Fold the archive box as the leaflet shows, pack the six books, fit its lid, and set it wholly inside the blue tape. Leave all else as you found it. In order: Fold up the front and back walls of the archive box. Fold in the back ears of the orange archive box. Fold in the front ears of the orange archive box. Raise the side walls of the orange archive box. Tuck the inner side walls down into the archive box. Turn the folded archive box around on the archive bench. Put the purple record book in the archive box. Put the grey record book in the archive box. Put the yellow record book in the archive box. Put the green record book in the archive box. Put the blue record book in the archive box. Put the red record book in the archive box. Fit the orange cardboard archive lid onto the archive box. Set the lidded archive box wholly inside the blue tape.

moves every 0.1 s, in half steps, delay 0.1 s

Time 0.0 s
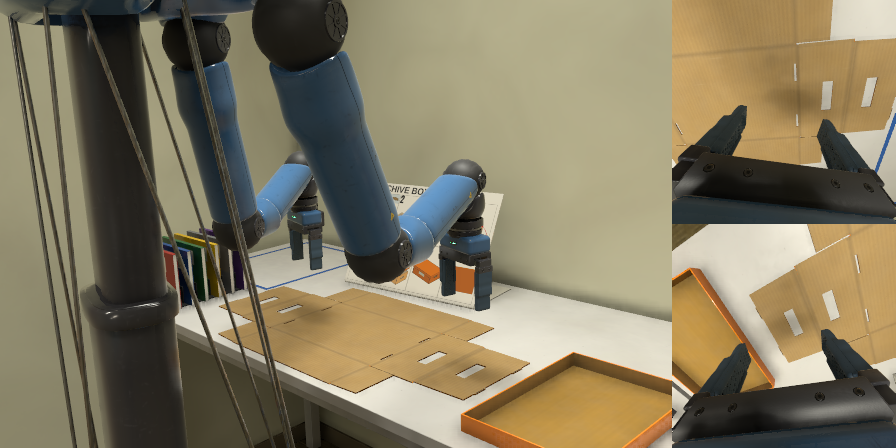C513 R555615577500600500454500589094e512570511 L476619667500600500454500589094e448577594

hold
B500502500
B499507498
B498514496
B497521495
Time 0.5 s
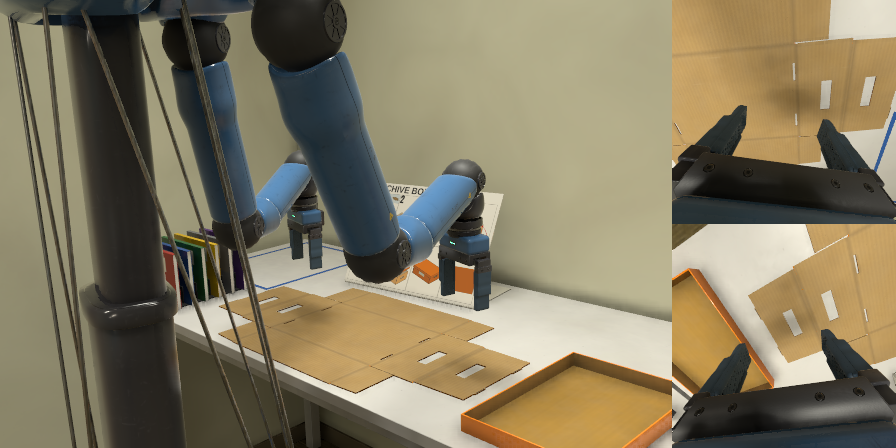C513 R555615577500600500455500589094e511570512 L476618668500600500455500589094e448577596

B496528493
B495534492
B494538490
B493542489
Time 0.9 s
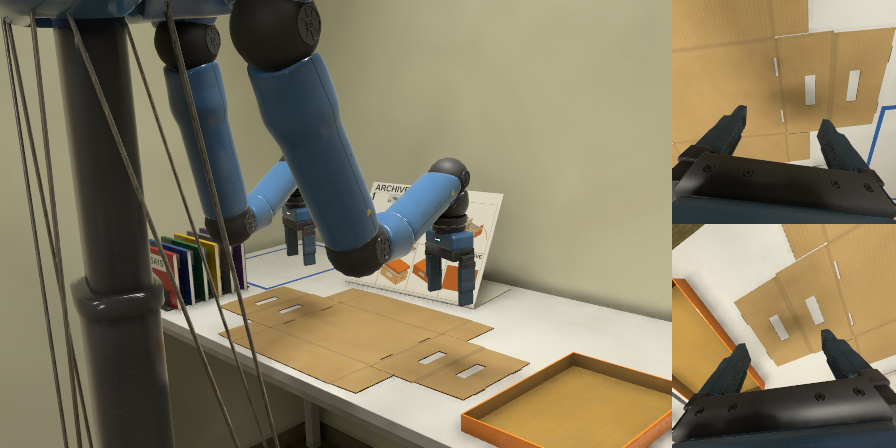C513 R549615585500600500456500590094e504570520 L472618677500600500456500590094e442577605

B493546488
B493548488
B493549488
R500500502 B493550488
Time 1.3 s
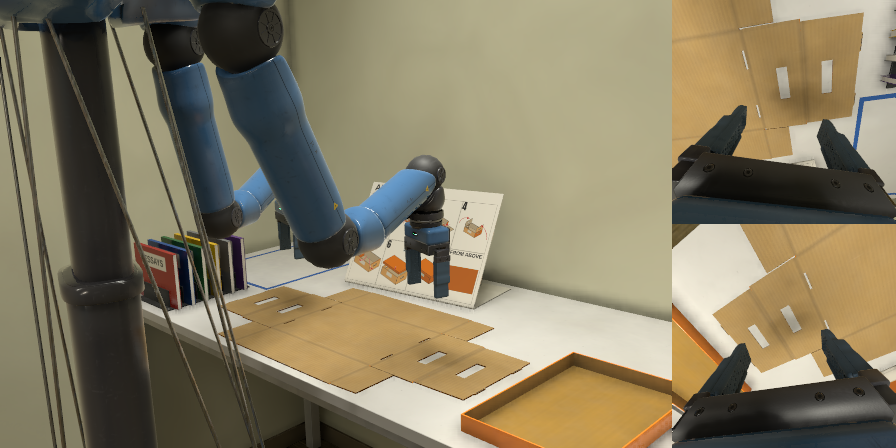C513 R538615599500600500460500592094e493570534 L466619694500600500460500592094e434577621

B493550487
B493547488
L500498498 B494544489
B494541490
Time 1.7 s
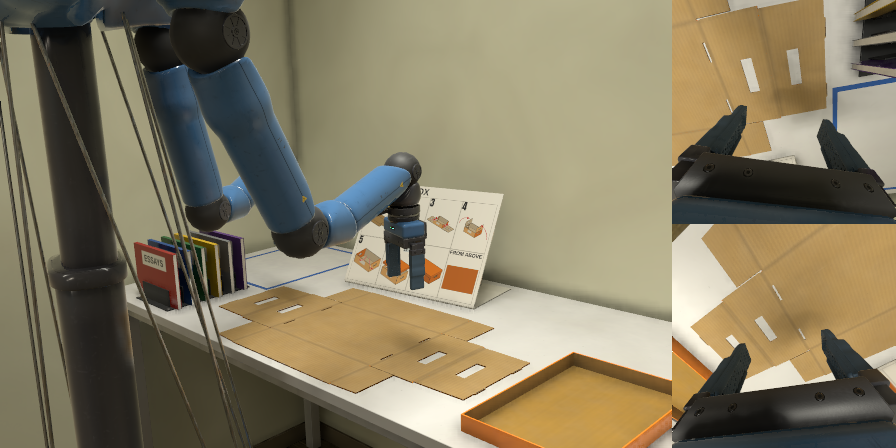C513 R530615612500600500463500593094e481570551 L460619710500600500463500593094e425577640

B495537491
B496530492
B496524493
B497519495
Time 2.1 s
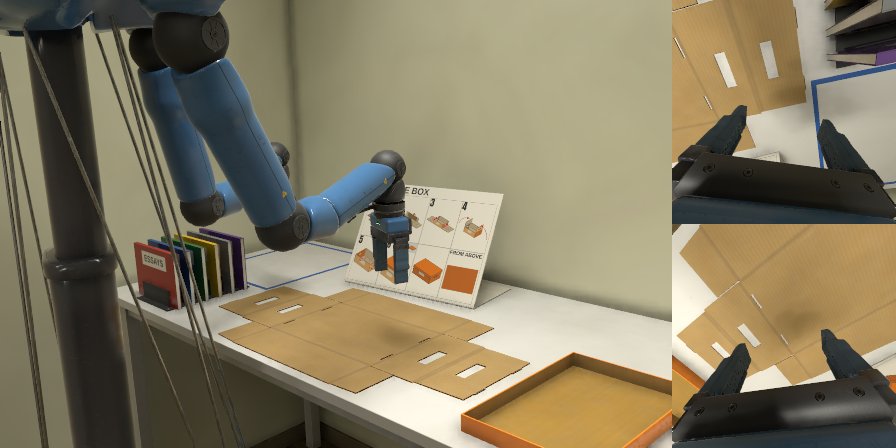C513 R523615624500600500466500594094e473570563 L456619724500600500466500594094e420577654

B498512497
hold
hold
hold
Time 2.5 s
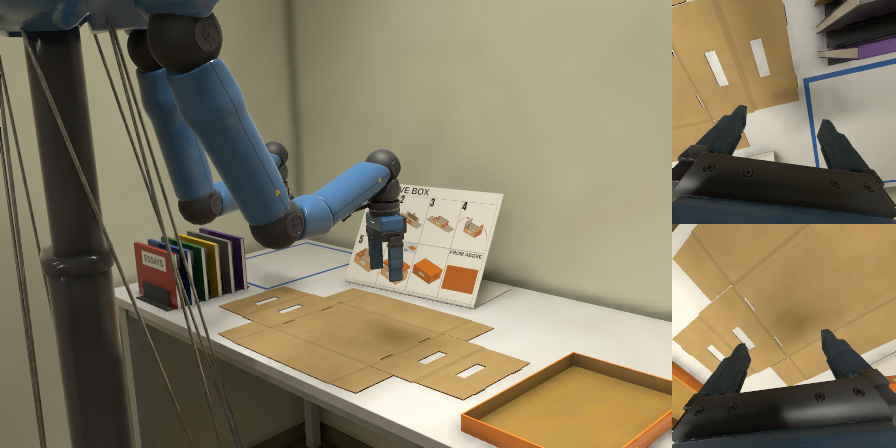C513 R521615627500600500467500594094e470570567 L455619727500600500466500594094e418577658

hold
hold
hold
hold
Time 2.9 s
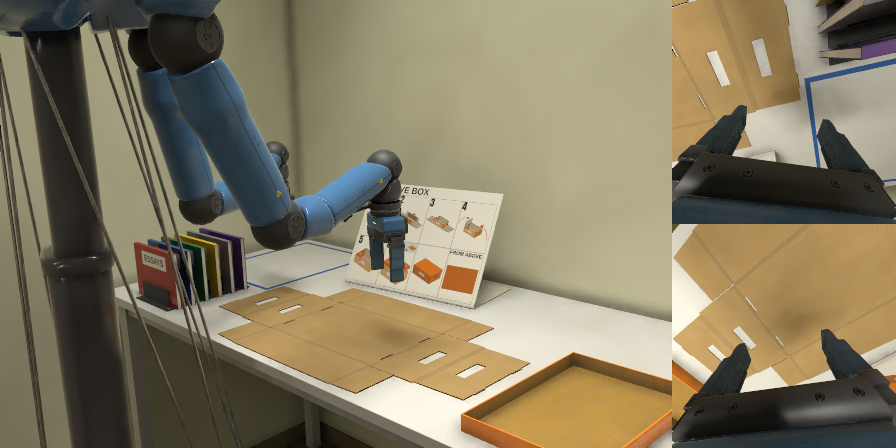C513 R521615626500600500467500594094e470570567 L456619726500600500466500594094e418577658

R500510500e500510500 L500510500e500510500
R500526498e500526500 L500524498e500526500
R500538498e500538500 L500536498e500538500
R500538500e500542500 L500538500e500542500
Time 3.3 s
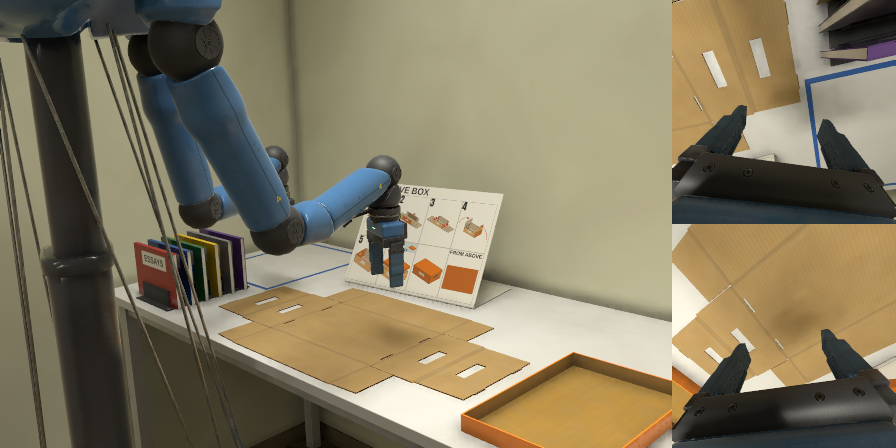C513 R521618626500600500466500594094e470573567 L455622727500600500466500594094e418580658

R500530500e500534500 L500530500e500534500
L500514500
hold
hold
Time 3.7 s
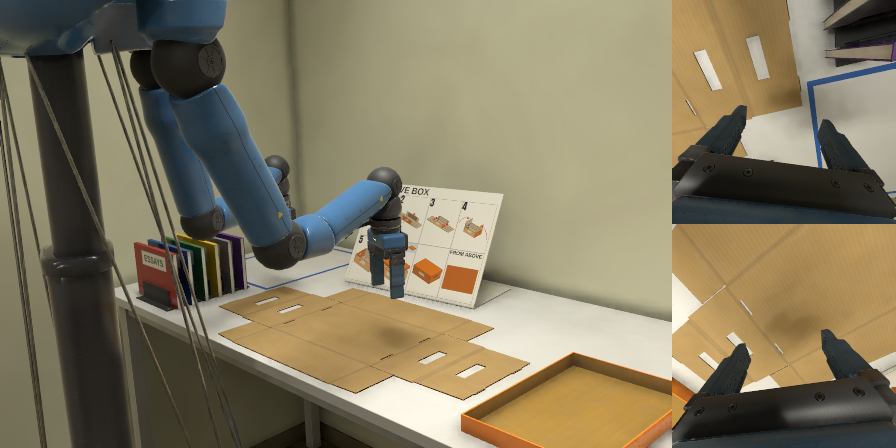C513 R521624626500600500467500594094e470580567 L456628727500600500466500594094e418586658

hold
hold
R474508488500468500500 L542506481500518500500
R451514474500436498500 L584510461498538501500
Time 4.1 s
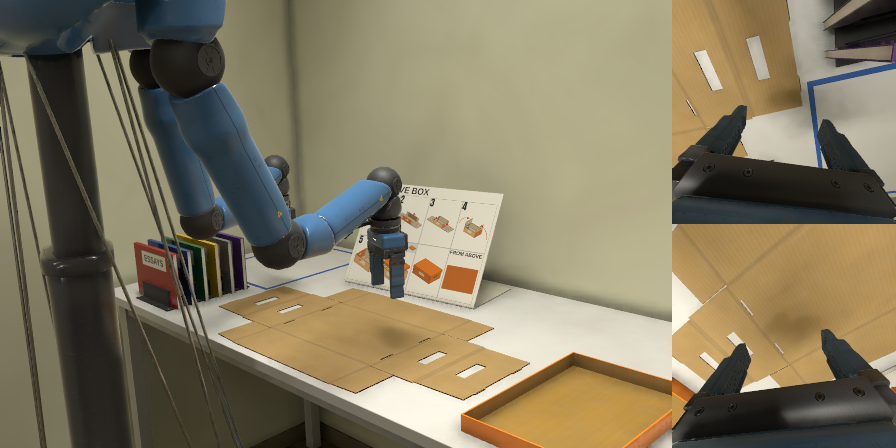C513 R521624626500600500464500593094e470579567 L456628726500600500468500595094e418586658

R441516465500426498500 L598510452498546501500
R441516463500426498500 L598508452498546500500
R441516463500426498500 L598510452498544500500
R443516465500424498500 L598510452498544500500
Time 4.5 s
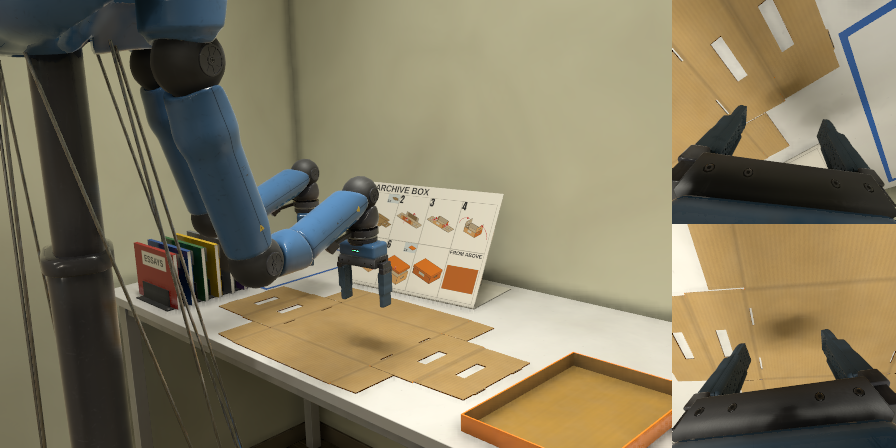C513 R508628619502600501420501559094e460585558 L478630715499600499502501600094e424585658

R442518467500424498500 L598510454498544500500
R442516467500426498500 L598510454498544500500
R442516467499426498500 L598510454498544500500
R443516465499426498500 L600510454496546499500
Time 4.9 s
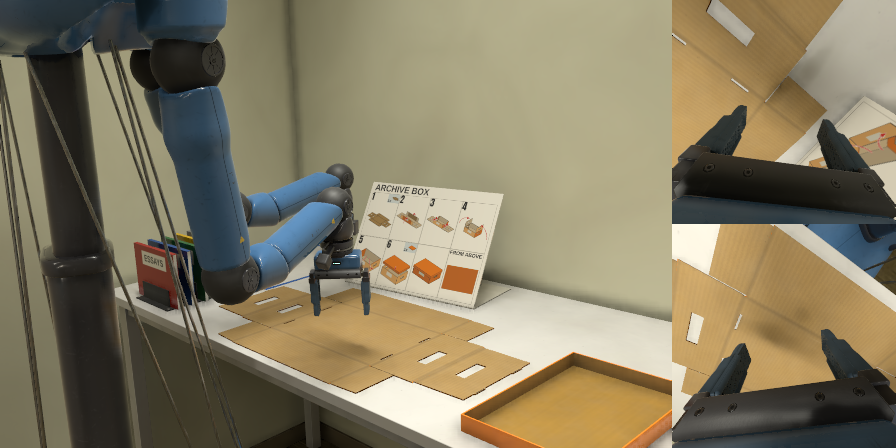C513 R495631612503600502400502506094e450588547 L499633705497600498535503594094e435582659

R443516465499426498500 L598510454496546499500
R442518467499426498500 L596510453498544500500
R447522471499434498500 L588516458499538498500
R455528473499444498500 L574522465497532497500
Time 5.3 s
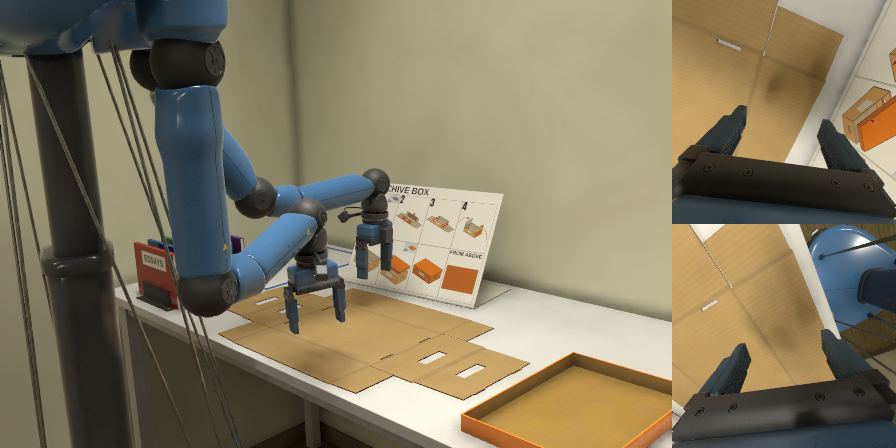C513 R484635605503600503410504457094e442589536 L518635695496600497561505579094e449575660

R473540483500462498500 L544536478498522500500
R489548495500482500500 L517546490
R496532499 L502534499500502498500
R498510500
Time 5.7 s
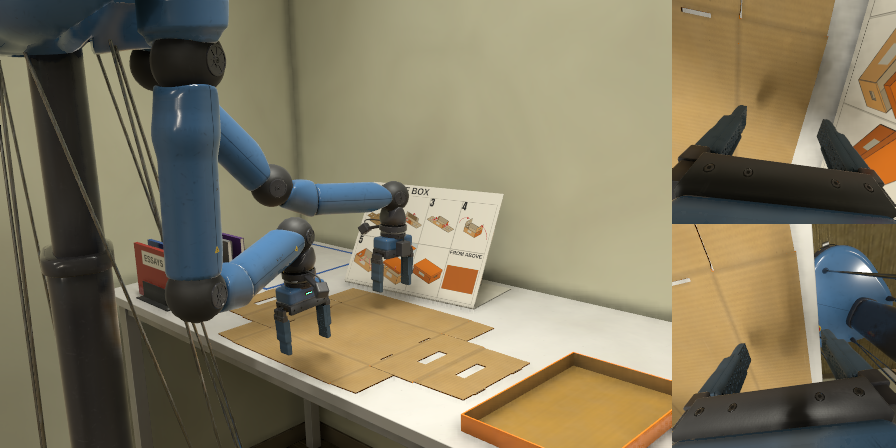C513 R477644602504600503427505432094e439589529 L528644689495600497574506567094e459569660

hold
hold
hold
hold
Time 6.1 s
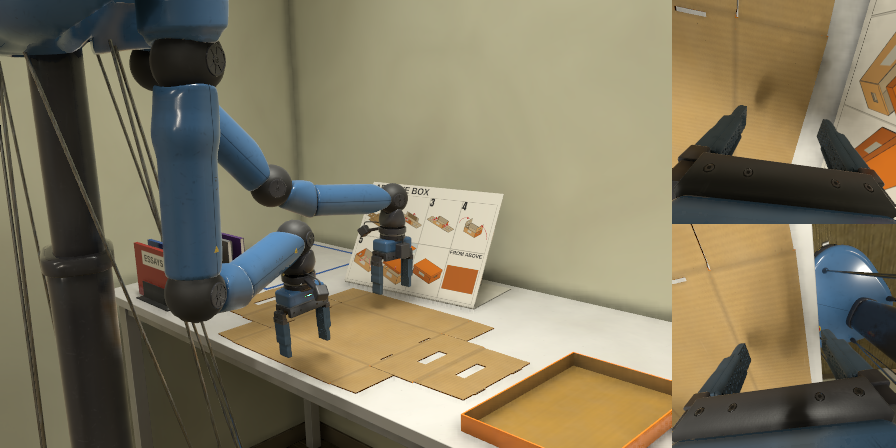C513 R477645602504600503426505433094e439589529 L528644690496600497574505567094e459569661

R503530505 L497530497
R506556510 L491558494
R506550508 L491550494
R504528507 L495526495
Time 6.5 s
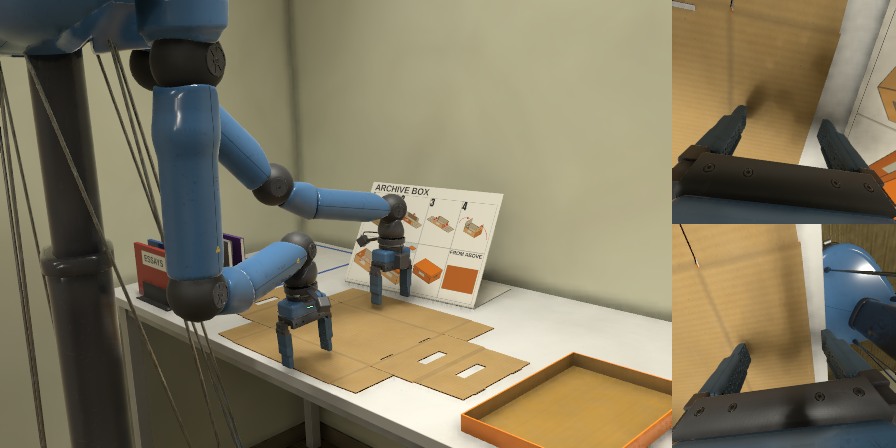C513 R477651602504600503426505433094e439589530 L527651689496600497574505567094e460568661

R508510508 L492510490
R513504513502500499500 L485506486
R518504519 L483506486
R520502519 L485504486
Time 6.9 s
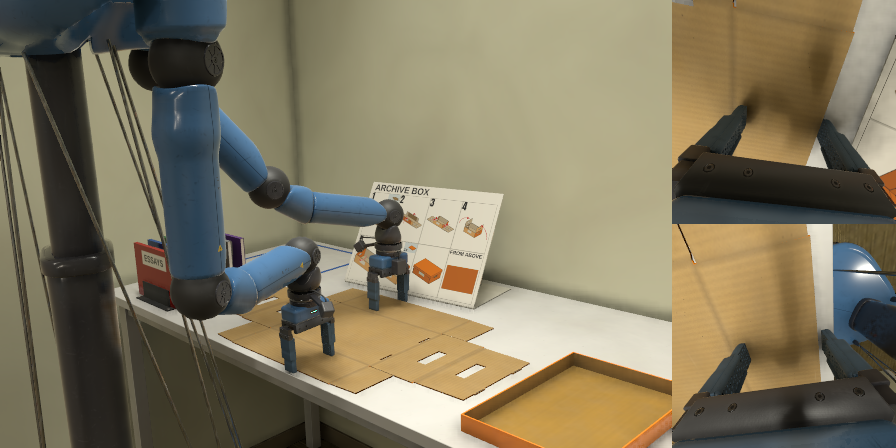C513 R479654604502600502426503432094e440589532 L525654687497600497574504567094e458570660

R519490517 L487492487
R516474518 L486478482
R517454523 L482464479
R519444525 L477458476
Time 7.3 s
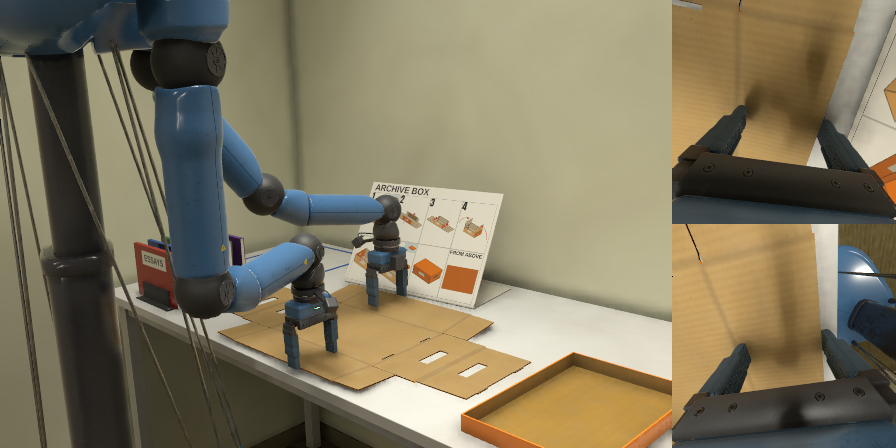C513 R480652604502600501427502432094e441589534 L525650687499600499573502568094e454573658

R523442530 L472456471
R525450531 L471466468
R515486522 L484504482
R500528508 L499544496
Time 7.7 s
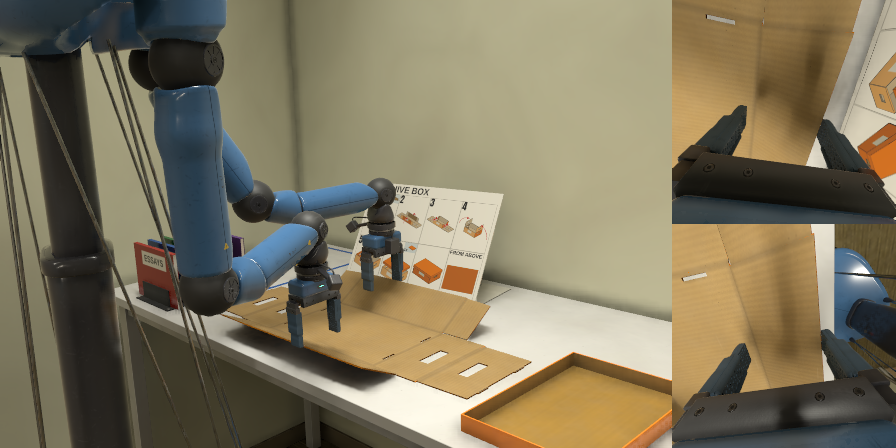C513 R483641606502600500427501431094e443589537 L522639685500600500573500569094e449577655

R495548503 L504564499
R496546501 L502562499
R494528501 L502544499
R490512498 L504522501
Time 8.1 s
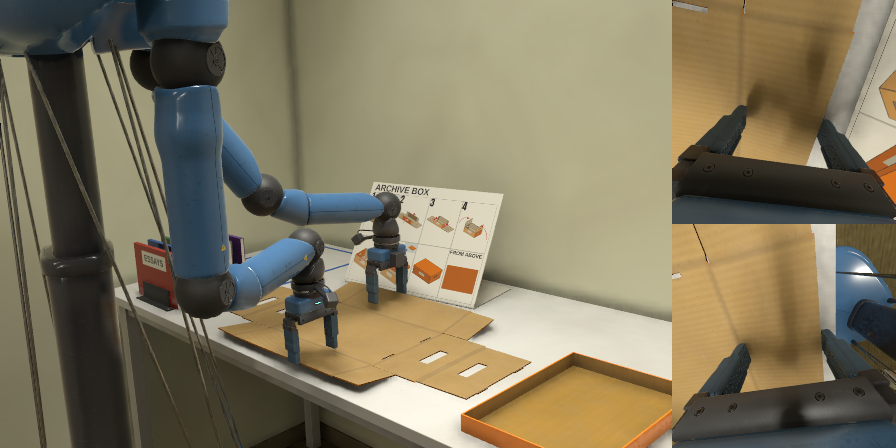C513 R480651605502600501427502432094e441589534 L525650687498600499573502568094e454573657

R493508496 L503512503
R495512497 L501510502
hold
L500502500
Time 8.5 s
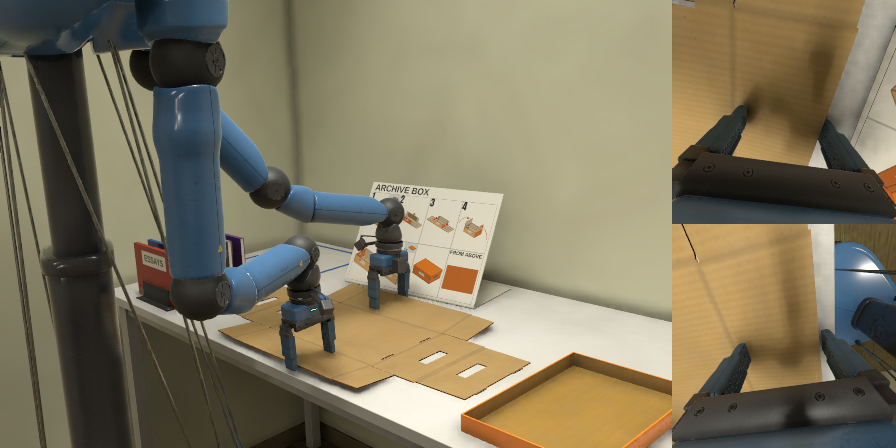C513 R479653604504600503426505433094e440589532 L526653687496600497574505567094e458570660

R500500500
L500500500
R502500500 L498498500
R509500506 L491500494
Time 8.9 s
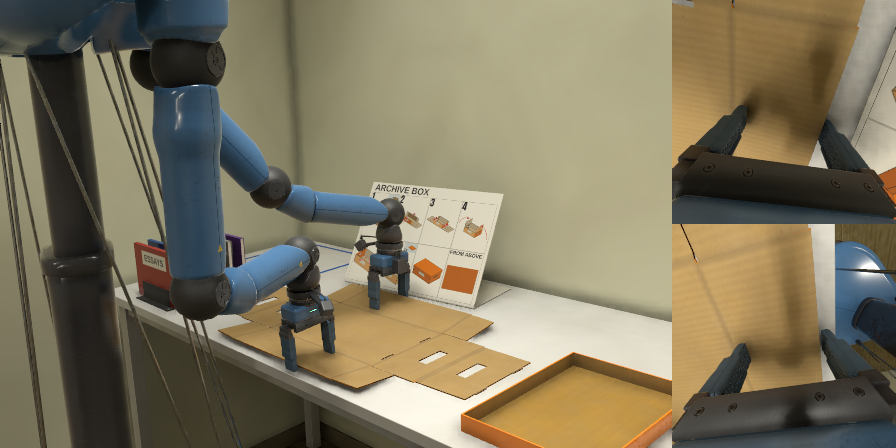C513 R479653604504600504426505433094e440589531 L526653688496600497574505567094e458570660

R516498512500498500500 L484498490500498500500
R516484512 L484484488
R517466516 L481472483
R519450523 L479460478
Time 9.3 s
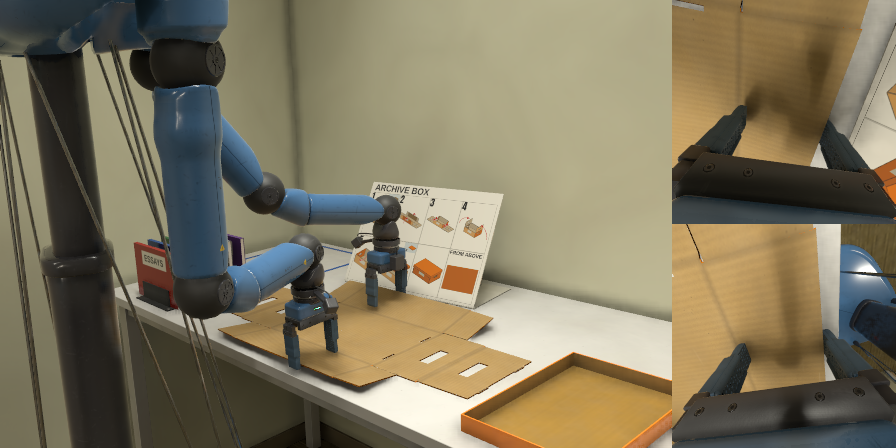C513 R481652605502600502427503431094e441589533 L524650687498600498573503569094e455573658

R524440528 L476454473
R530436538505504497500 L469450466495504505500
R534436545505506497500 L467448459495506505500
R539442553505508495500 L462454452495510505500
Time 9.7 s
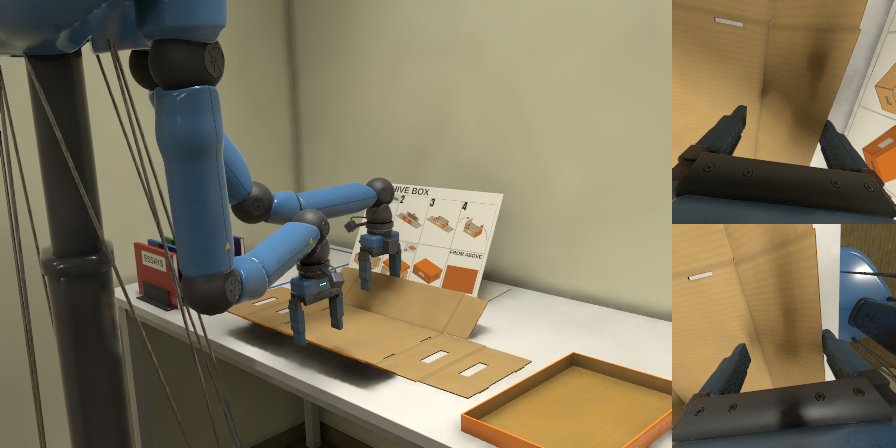C513 R484641608502600501427502432094e443589538 L521639684498600498573502568094e448577655

R541452553505512495484 L461462449495512505484
R540466549505512497500 L460472451497512503500
R539476544502512499464 L462480454497510503464
R538486540502510499500 L463490458497510503500
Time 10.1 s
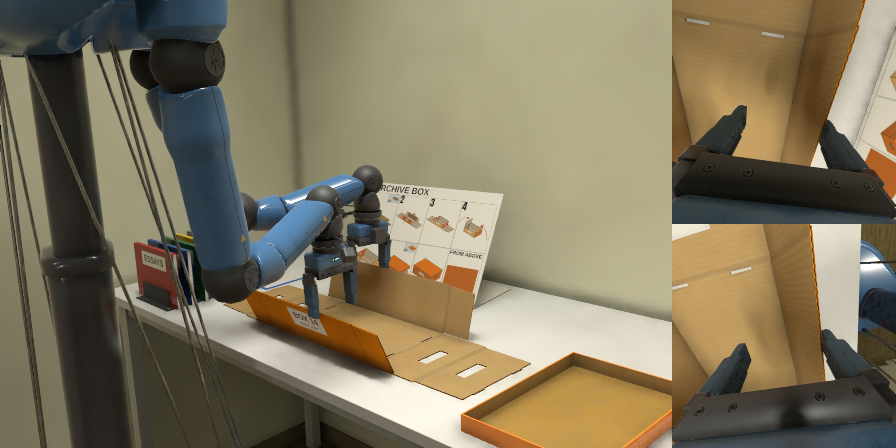C513 R492631617503600502423504436094e450588549 L513630675497600498577503564094e440582650

R537498536502506499461 L465500465498508501460
R538510532 L466510469498502501463
R536520529500498498476 L465518473498498501463
R533526525500496498500 L467526475500496502500
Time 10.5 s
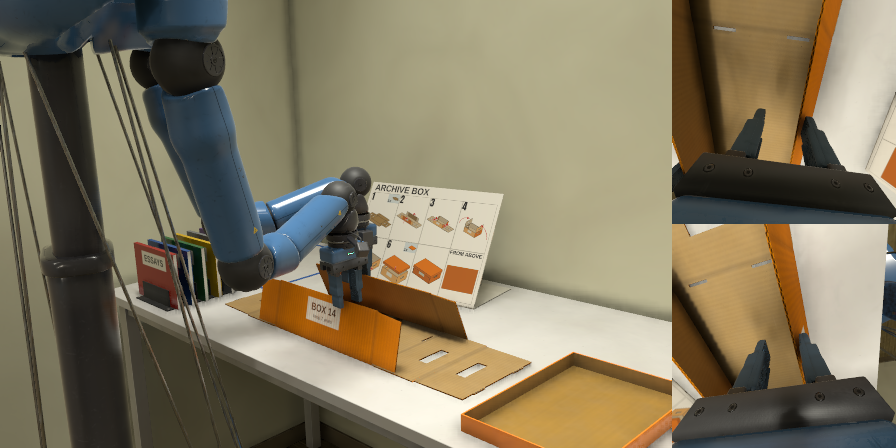C513 R499630625503600503421504439040e456586557 L505630667497600497579504561048e432585646

R530528522502496499495 L469530476500496502488
R528532519502496499500 L470534478500496502500
R524534518500496498500 L474534481500496500500
R521532515 L477534484
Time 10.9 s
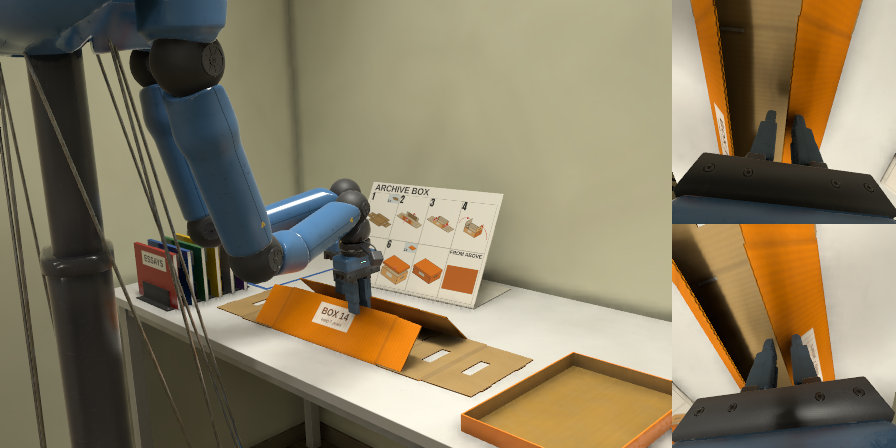C513 R507637630503600503423505436022e460584562 L499636662497600497577504563023e425587643

R516526512500500498505 L479534487499498504504
R508510502500498498500 L487518495
R498490493501498496510 L497498503496498509509
R481472477501498496500 L517478523496496507500
